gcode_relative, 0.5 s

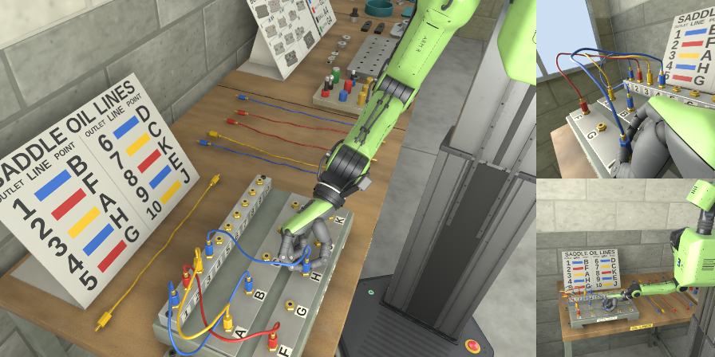R 450 -225 69, 51 45 -73, 69 -72 4, 4, tips 21 33 106, 20 59 109, 6 45 63, -10 43 56. Base. Camera 889 -33 706, -64 -41 -65, -56 83 3

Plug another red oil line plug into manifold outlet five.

G91 G1 X0.0 Y0.0 Z0.0 A0.0 B0.0 C0.0 S15.3
M100 (thumb) -1.3 -6.0 0.7
M100 (index) -0.7 9.6 -0.8
M100 (middle) 0.1 -1.0 5.3
M100 (ring) 0.0 -3.0 6.6
